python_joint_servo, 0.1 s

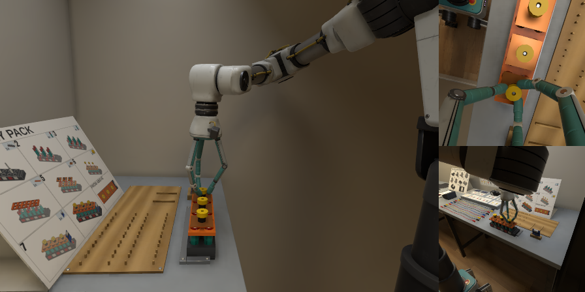R joints 48 73 -74 131 65 -80 75, 394 -319 97, 0 0 -100, 96 -28 0, 20, tips 0 -14 202, 18 5 202, -6 16 201. Torso joints 515. Base. Camera 404 304 351, -8 -98 -21, -100 7 5
arm.servo_j([0.834, 1.272, -1.286, 2.293, 1.128, -1.400, 1.309])
arm.gripper.move(0.020)
arm.move_thumb(0.000, -0.014, 0.202)
arm.move_index(0.018, 0.005, 0.202)
arm.move_middle(-0.006, 0.016, 0.201)
torso.move(0.515)
base.move(0.000, 0.000, 0.000)

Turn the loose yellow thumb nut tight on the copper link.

arm.servo_j([0.832, 1.267, -1.287, 2.291, 1.126, -1.398, 1.320])
arm.gripper.move(0.017)
arm.move_thumb(0.000, -0.021, 0.200)
arm.move_index(0.025, 0.009, 0.202)
arm.move_middle(-0.015, 0.021, 0.201)
